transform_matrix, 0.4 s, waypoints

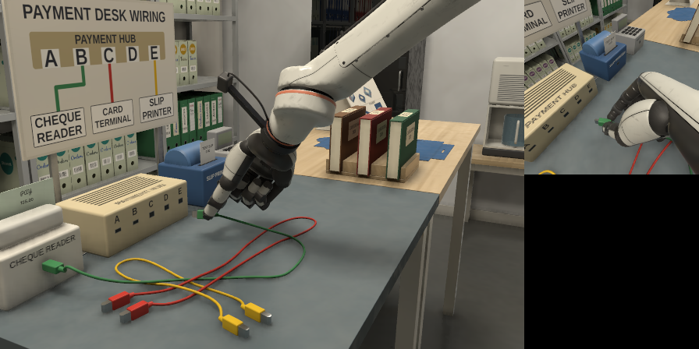R 817 106 918, 41 43 -80, 56 -81 -15, 0, tips 23 63 175, 22 90 177, 9 63 89, -14 60 80, -31 59 72. Base. Camera 172 680 1223, 65 -71 -27, -74 -68 0
matrix: 0.718 0.562 0.410 0.817 0.389 -0.814 0.432 0.106 0.577 -0.151 -0.803 0.918; gripper: 0.000; thumb: 0.023 0.063 0.175; index: 0.022 0.090 0.177; middle: 0.009 0.063 0.089; ring: -0.014 0.060 0.080; little: -0.031 0.059 0.072
base: 0.000 0.000 0.000

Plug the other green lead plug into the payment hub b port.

matrix: 0.829 0.449 0.333 0.787 0.204 -0.798 0.568 0.129 0.520 -0.403 -0.753 0.936; thumb: 0.024 0.084 0.166; index: 0.026 0.068 0.170; ring: -0.015 0.060 0.080; little: -0.030 0.059 0.072
